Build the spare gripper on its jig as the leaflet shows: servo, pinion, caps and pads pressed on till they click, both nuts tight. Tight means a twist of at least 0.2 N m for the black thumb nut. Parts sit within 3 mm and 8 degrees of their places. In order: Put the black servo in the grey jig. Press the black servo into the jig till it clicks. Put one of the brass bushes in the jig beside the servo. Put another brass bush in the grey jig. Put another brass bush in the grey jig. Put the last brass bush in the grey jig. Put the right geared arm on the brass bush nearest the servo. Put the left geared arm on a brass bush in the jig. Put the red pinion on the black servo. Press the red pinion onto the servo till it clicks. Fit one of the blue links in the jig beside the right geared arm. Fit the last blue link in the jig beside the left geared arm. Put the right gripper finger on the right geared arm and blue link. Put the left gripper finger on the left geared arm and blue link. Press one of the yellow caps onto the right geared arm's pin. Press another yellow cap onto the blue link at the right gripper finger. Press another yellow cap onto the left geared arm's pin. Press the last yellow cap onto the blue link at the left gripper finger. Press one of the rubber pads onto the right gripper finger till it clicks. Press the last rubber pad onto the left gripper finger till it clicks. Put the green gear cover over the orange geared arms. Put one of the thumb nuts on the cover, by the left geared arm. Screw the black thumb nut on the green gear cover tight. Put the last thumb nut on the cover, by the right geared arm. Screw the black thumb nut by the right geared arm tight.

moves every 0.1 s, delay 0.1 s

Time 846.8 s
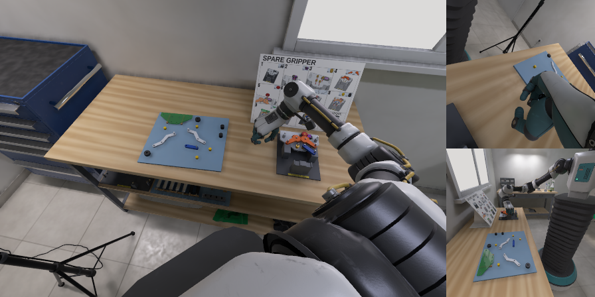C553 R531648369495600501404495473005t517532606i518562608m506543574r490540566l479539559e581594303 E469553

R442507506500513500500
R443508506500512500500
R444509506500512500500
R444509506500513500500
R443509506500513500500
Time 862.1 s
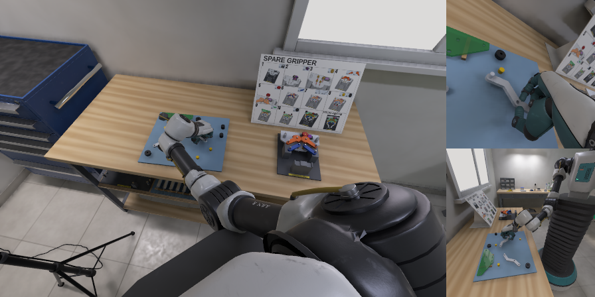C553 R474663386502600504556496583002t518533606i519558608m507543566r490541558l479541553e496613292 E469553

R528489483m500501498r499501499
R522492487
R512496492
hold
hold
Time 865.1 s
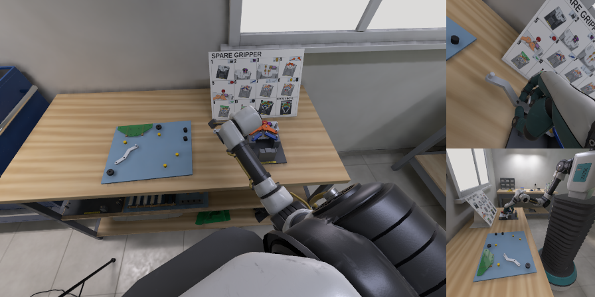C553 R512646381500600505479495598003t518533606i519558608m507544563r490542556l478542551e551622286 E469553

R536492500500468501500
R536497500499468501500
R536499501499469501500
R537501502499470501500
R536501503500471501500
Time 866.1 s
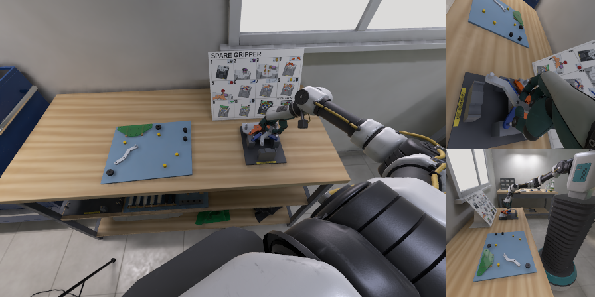C553 R546647382495600502406495535003t518533606i519558608m507544563r490542556l478542551e593582300 E469553

R515508499500484501500
hold
R501499498500498499500
hold
hold
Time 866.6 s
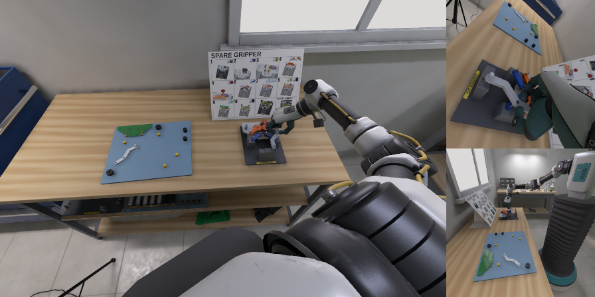C553 R551649382494600501402494516003t518533606i519558608m507544563r490542556l478542551e587586304 E469553

R499499499
R499501499499501500500
R500502499498500500500
R500503499
R499503499
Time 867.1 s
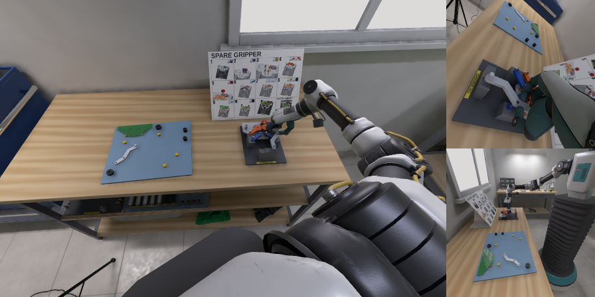C553 R551651382494600499402494516003t518533606i519558608m507544563r490542556l478542551e586587304 E469553

R499503499
R499502499
R500502499
R500503499
R499503499
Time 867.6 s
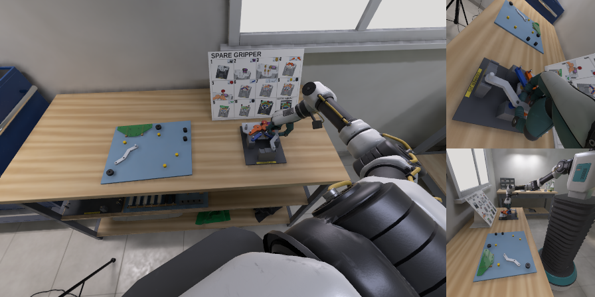C553 R552653382494600499402494516003t518533606i519558608m507544563r490542556l478542551e585589304 E469553

R499502499
R499501498
hold
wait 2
R500499499t501506497i501493496
Rt500501499i500498499
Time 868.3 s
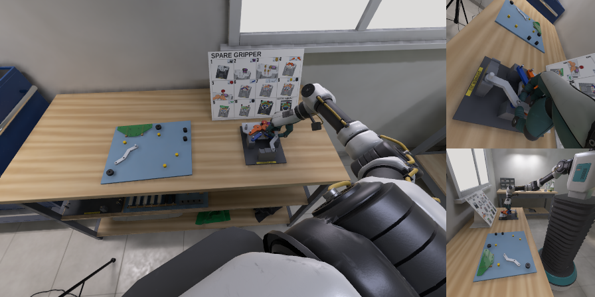C553 R551654382494600499402494516003t518533606i519558608m507544563r490542556l478542551e584590304 E469553

Rt500498500i500501500
R499496499t500496500i500504500
R499486499t500496501i500504500
R498476499t500497500
R492476496t500501500i499502500m500499505r500500502l501498502
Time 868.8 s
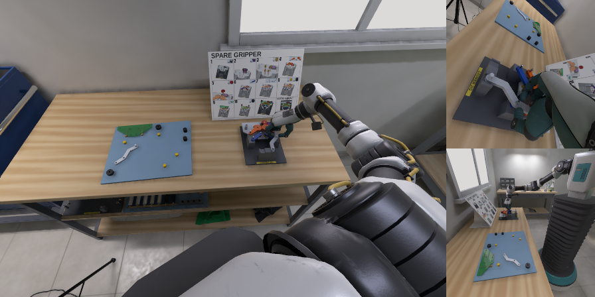C553 R551653382494600499402494516008t518530606i519561608m507544563r490542556l478542551e585589304 E469553

R484484493t500501500m500498507r500498506l500499503
R475490490t500501500m500499507r500500505l501498506
R469492489t500498500i500502500m499501506r500499503l500499504
R469495489r500500502l500500503
R474498490m500501503r500500502l500500502
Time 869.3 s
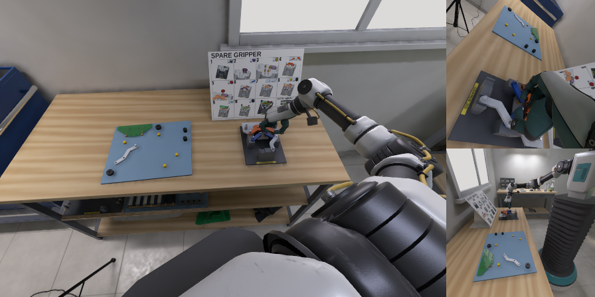C553 R541645379494600499402494516010t518529607i518564608m506543572r490541562l478539557e588586302 E469553

R485499494r500500502
Ri499500499r500500502
Rr500500502l501500501
hold
Rr500499501
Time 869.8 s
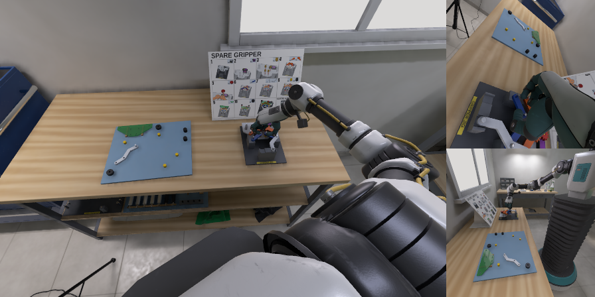C553 R536645377494600499402494516011t518528607i517565608m506544574r490541565l478539559e588587301 E469553

hold
R499498499 B500501501
B505505507
B512514521
B521526537
B528536551
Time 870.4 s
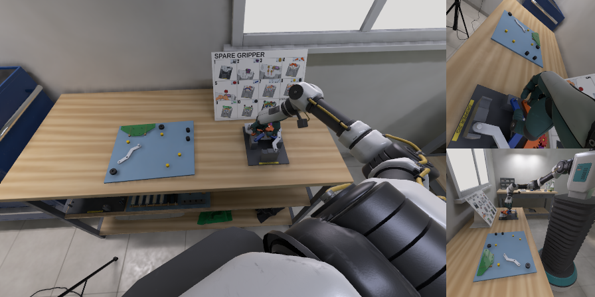C553 R535645377493600500402493516011t518528607i517565608m506544574r490540566l479539559e582587304 E469553

B534544561
B538550570
B540554574
B540554575
B538551571
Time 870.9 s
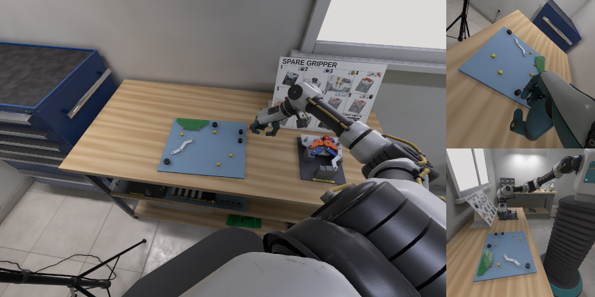C553 R535645376494600499402494516011t518528607i517565608m506544574r490540566l479539559e588587301 E469553

B533544563
B528537552
B521527539
B513516523
hold
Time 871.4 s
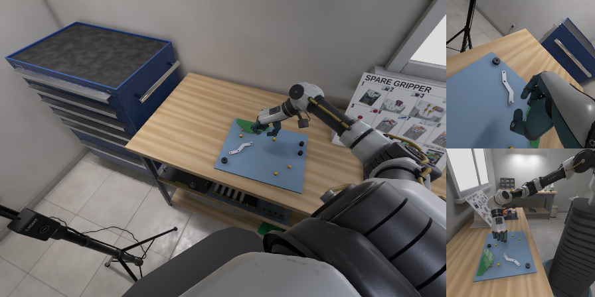C553 R538645377494600499401495516011t518528607i517565608m506544574r490540566l479539559e590587301 E469553

hold
hold
hold
hold
hold
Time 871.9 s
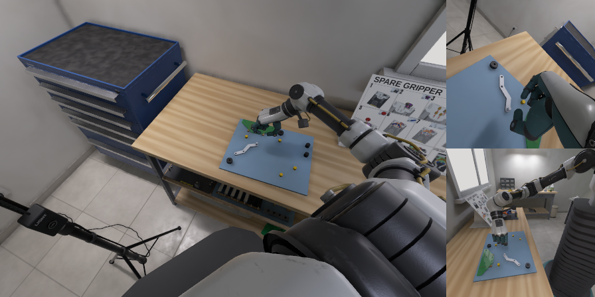C553 R536646377494600499402494516011t518528607i517565608m506544574r490540566l479539559e587587302 E469553

hold
hold
hold
hold
R494502497500509500500
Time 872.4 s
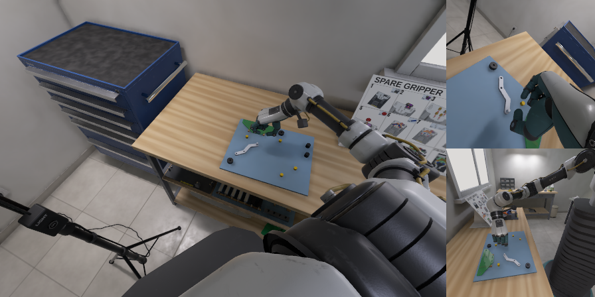C553 R536645377494600499402494516011t518528607i517565608m506544574r490540566l479539559e588587301 E469553

R488506495500518499500
R483510493500527499500
R480512492501531499500
R479514492501533499500
R478515492501533500500
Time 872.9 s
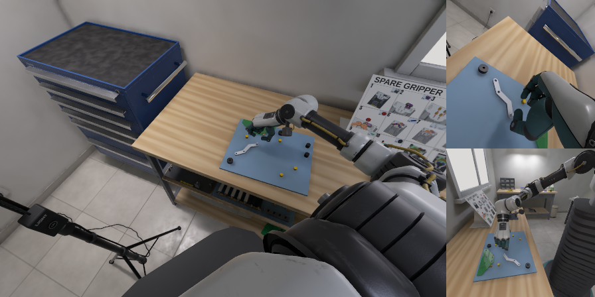C553 R531649375495600501412495547011t518528607i517565608m506544574r490540566l479539559e591590295 E469553

R478516493501533500500
R478518493500534499500
R479518494500533498500
R481516494500529498500
R486512495500521499500
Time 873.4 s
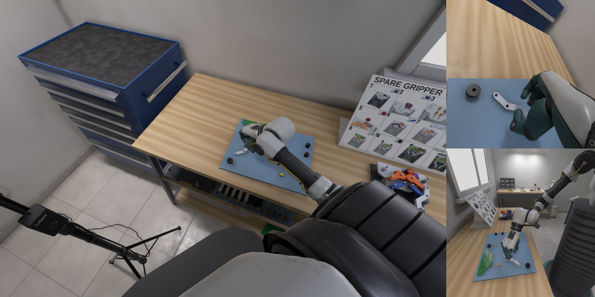C553 R520658372497600503452495588011t518528607i517565608m506544574r490540566l479539559e572615279 E469553

R493506497500511499500
hold
hold
hold
hold
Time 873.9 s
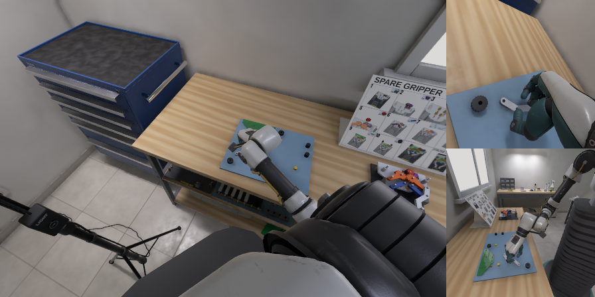C553 R517662371499600504470496595011t518528607i517565608m506544574r490540566l479539559e561622275 E469553

R498499500
R498499501
hold
hold
hold
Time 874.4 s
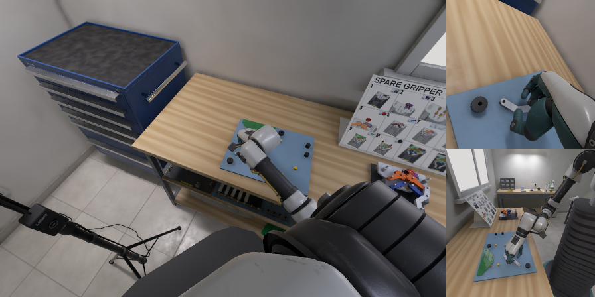C553 R517662371499600504470496595011t518528607i517565608m506544574r490540566l479539559e560622275 E469553

R500506499
R500512498
R499514498
R499510499501500500500
R499507500
R499505499t500505500i501495500
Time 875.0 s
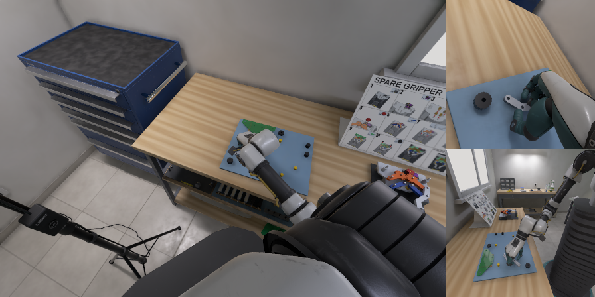C553 R517667371499600504470496595011t518528607i517565608m506544574r490540566l479539559e559623273 E469553

R499502500
Ri501495500
Rt500502500i500495500
Ri500495500
Rt500499499i500499499
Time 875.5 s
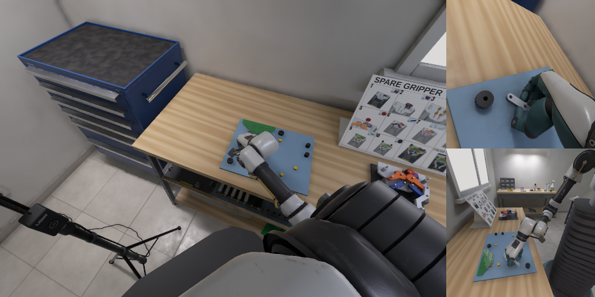C553 R517668371499600505470495595004t518533607i518559608m506544574r490540566l479539559e558623273 E469553

Rt500503497i501496497m500500498r500501498l500500499
Rt501508495i502493495m500500497r500500497l500500497
Rt501509496m500500497r500500497
R499495499t501510496i502490496m500500497r500500497l501500497
R499492499m500500497r500500497
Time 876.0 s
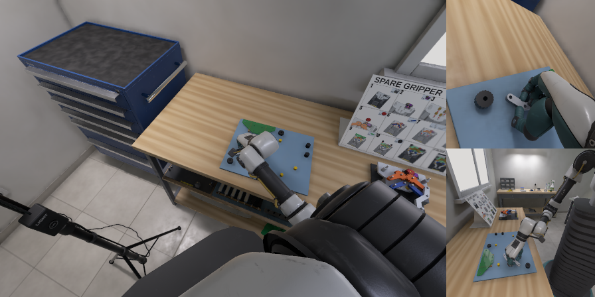C553 R517669371499600504470495595003t518533606i519558607m507544571r490540563l479540557e558623273 E469553

R499491500i501490495m500500497r500500497l501501498
R499492500m500500497r500500497l500500498
R499489500
R499484499m500500497r500501497l500500498
R499481499
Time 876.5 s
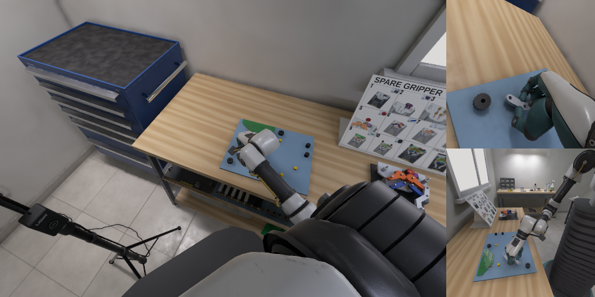C553 R517664371499600505470495595002t518533606i520558608m507544567r490540559l479540553e560623274 E469553

R499482499m500500497l500501498
R500488500
R499494500m500501498r500501499l500501499
hold
hold
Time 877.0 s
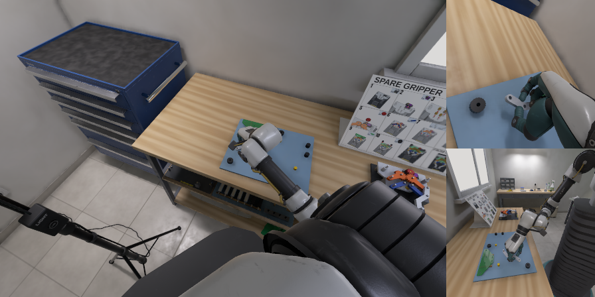C553 R517659371499600504470495595003t518533606i520558608m507545563r490541556l478541551e562622275 E469553

Rr499502499l500501500
B500500497
B500500488
B500500474
B500500459
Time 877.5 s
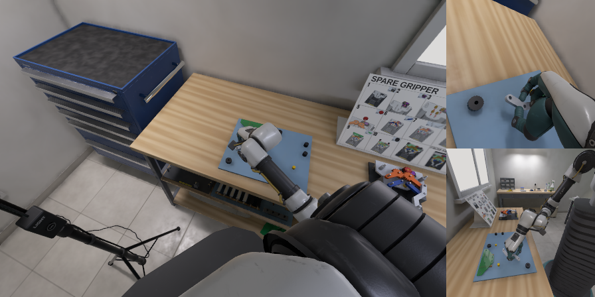C553 R517659371499600504470495595003t518533606i520558608m507545562r490543556l478542551e561622276 E469553

B500500446
B500500436
B500500429
B500500423
B500500421
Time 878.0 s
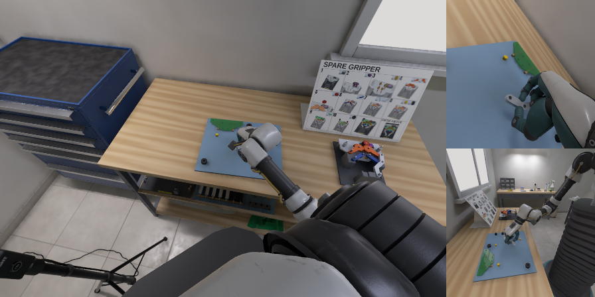C553 R517659371499600504470495595003t518533606i520558608m507545562r490543556l478542551e562622275 E469553

B500500422
B500500426
B500500432
B500500441
B500500453
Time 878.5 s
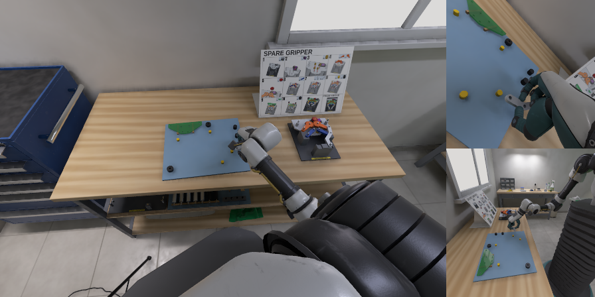C553 R517659371498600504470495595003t518533606i520558608m507545562r490543556l478542551e561622277 E469553

B500500466
B500500480
hold
hold
hold
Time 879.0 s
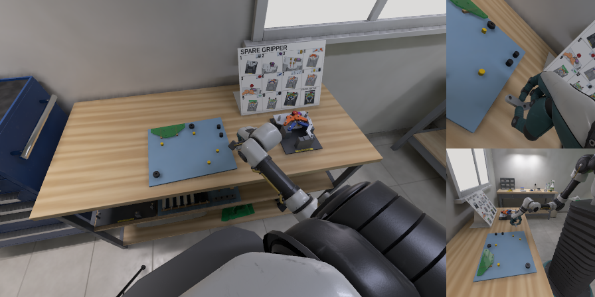C553 R517659371499600505470495595003t518533606i520558608m507545562r490543556l478542551e562622275 E469553

R509494504500509500500 B500500500
R519490508500518500500
R530485513500527499500
R536484516501532499500
R539483518501536498500
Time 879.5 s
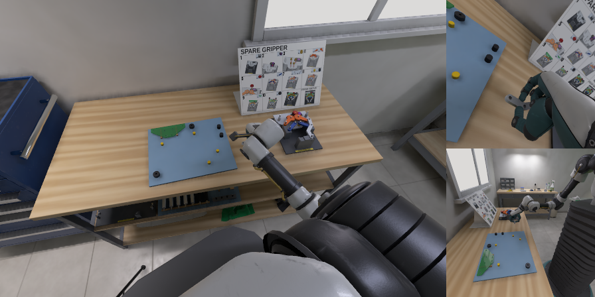C553 R528654376500600505503495600003t518533606i520558608m507545562r490543556l478542551e564620279 E469553

R540484518500537498500
R539485519500537499500
R540487519500537498500
R540489518499537498500
R539491518499536498500
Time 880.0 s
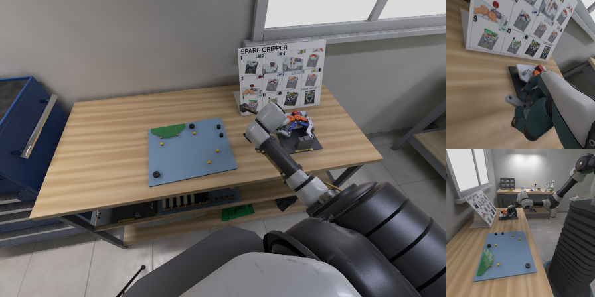C553 R547648384504600504557495582003t518533606i520558608m507545562r490543556l478542551e563617288 E469553

R540494518499536499500
R539498517500536499500t502510495i501490494
R533503514500531498500
R525508511499524498500
R513506505499513499500
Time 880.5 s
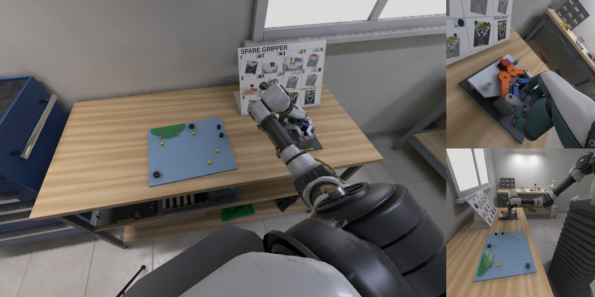C553 R567649393506600499594494534003t519533607i519558608m507545562r490543556l478542551e554610305 E469553

R505502501
hold
hold
hold
hold
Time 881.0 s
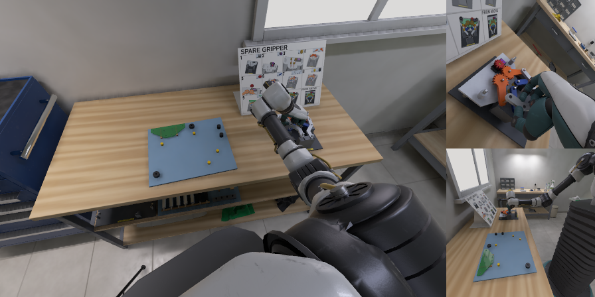C553 R568650394507600498595494530003t519533607i519558608m507545562r490543556l478542551e553610306 E469553

hold
R500498499
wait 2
R500499498500498501500
R501500498499494501500
R501501498499492501500
R500501499499495501500
R500502499
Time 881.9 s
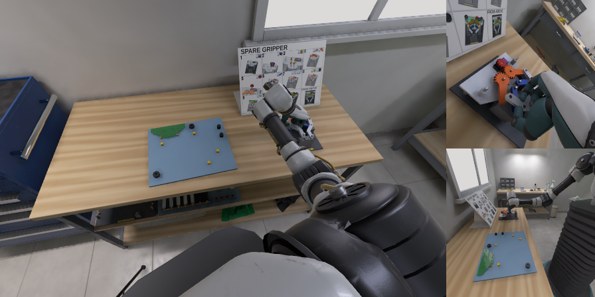C553 R568650393505600498593496537003t519533607i519558608m507545562r490543556l478542551e556610305 E469553

R500503499
R499503499
R500503498
R500502498
R500503498
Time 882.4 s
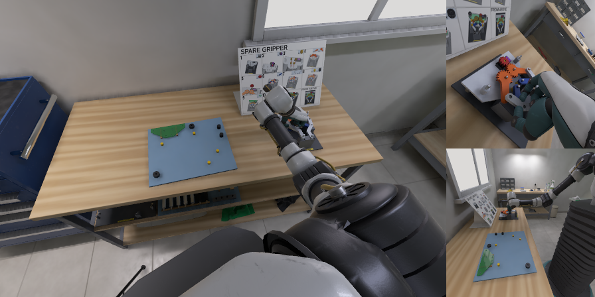C553 R569653393505600497593496537003t519533607i519558608m507545562r490543556l478542551e555610304 E469553

R499502499
hold
R500498499
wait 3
R499499499t501507497i501492496
Rt500502499i500497499
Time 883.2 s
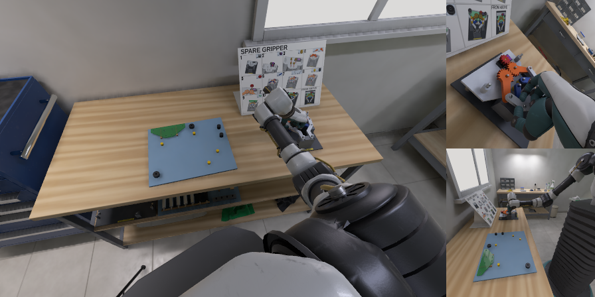C553 R569654393505600497593496537003t519533607i519558608m507545562r490543556l478542551e555611304 E469553

Rt500499500i500501500
R500496499t500496501i500503500
R500487499t500495500i500504499
R498478498500499500500t500500499i500500499
R487478495500493500500t499499499i499505500m500499504r500498504l501498502
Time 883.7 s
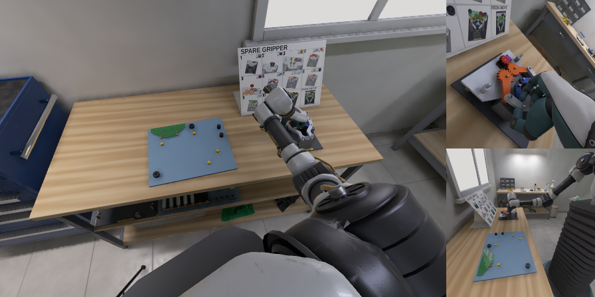C553 R569651393505600497593496537009t519529607i519561608m507545562r490543556l478542551e556610305 E469553

R474486491500485500500m500498507l500499503
R460494488501477500500i499504500m500499508r500498507l501498505
R451499485501472501500m500500506r500500504l500499503
R446503484501469501500t499500500m500500505r500500504
R445505484501468501500l500500502
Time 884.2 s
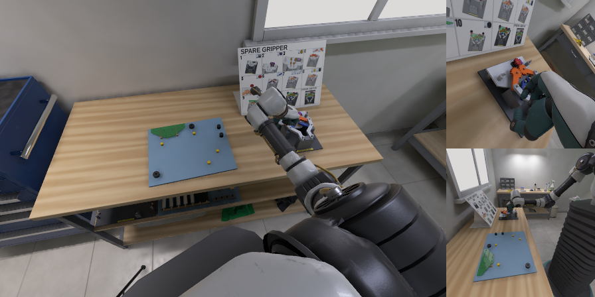C553 R554647389505600500578496562011t518529606i518565608m507543571r490541562l478540556e556615298 E469553

R446506484501469501500r500500502
R447508484500469501500r500500502
R447509484500469501500l501500502
R447510485500469502500r500499501
R447512485500469502500
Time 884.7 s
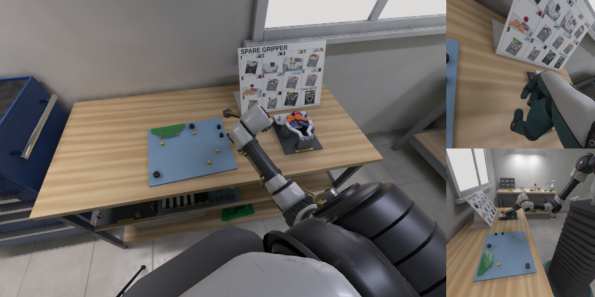C553 R527651382504600503534496594010t517529606i518565608m507543574r490541565l478540558e548623285 E469553

R447514485500469502500l500499501
R447514485501469501500
R449513486501471502500
R457512487500475502500
R466510490499480501500
